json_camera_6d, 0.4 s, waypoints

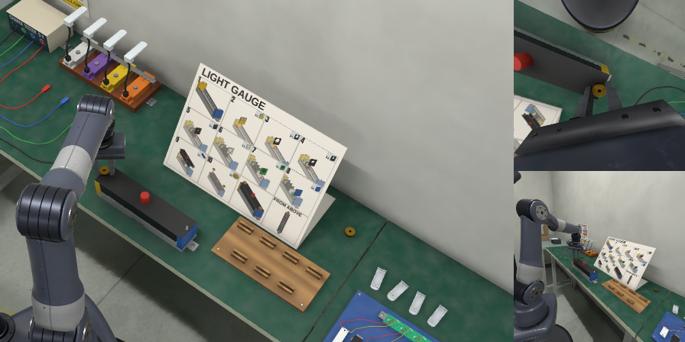R -375 -4 1748, -9 57 81, -99 2 -13, 24. Base. Camera 1536, 9 -58 -81
{"arm": {"position": [-0.375, -0.004, 1.748], "rotation": [0.087, 0.820, -0.566, -0.992, 0.017, -0.127], "gripper": 0.024}, "base": [0.000, 0.000, 0.000]}

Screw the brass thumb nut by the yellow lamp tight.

{"arm": {"position": [-0.373, -0.004, 1.748], "rotation": [0.092, 0.820, -0.565, -0.992, 0.023, -0.128], "gripper": 0.039}, "base": [0.000, 0.001, 0.000]}
